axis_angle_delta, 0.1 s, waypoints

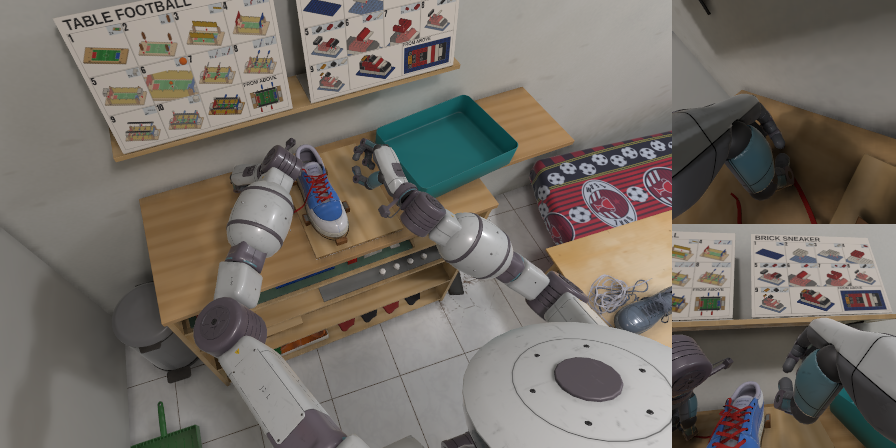R 861 -54 960, 71 45 -54, 70 -36 61, 1, tips 24 42 133, 27 74 135, 9 54 93. L 1014 215 781, 16 -3 -99, -52 -85 -6, 2, tips 24 -42 133, 27 -74 135, 9 -55 93. Base. Camera 176 271 1826, 51 -20 -84, -37 -93 0

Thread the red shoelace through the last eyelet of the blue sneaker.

right position: 0.0 0.0 0.1; thumb: 0.0 0.0 0.0; index: 0.0 0.0 0.0; middle: 0.0 0.0 0.0
left position: 0.0 0.0 0.0; rotation: -0.70 -0.61 -0.37 0.6; gripper: 0.1; thumb: 0.0 0.0 0.0; index: 0.0 0.0 0.0; middle: 0.0 0.0 0.0
base: 0.0 0.0 0.0
